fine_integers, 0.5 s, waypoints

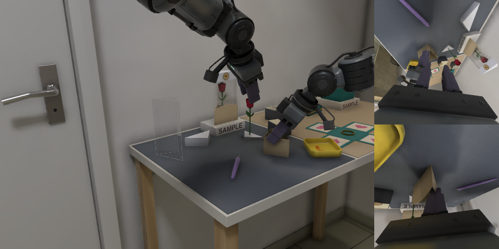R 316 32 53, 49 29 -82, -50 86 0, 2. L 318 120 197, 29 -50 -82, 90 -15 40, 30. Base. Camera -328 713 408, 81 -50 -32, -54 -84 -5
31577,3206,5272,-6618,24588,2090,227,31752,11981,19711,20112,15432,-1047,3000,0,0,0

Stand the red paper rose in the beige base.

31384,2985,7313,-6707,24581,2030,1600,33689,11039,19451,19800,15690,-1727,3700,-3,-8,0
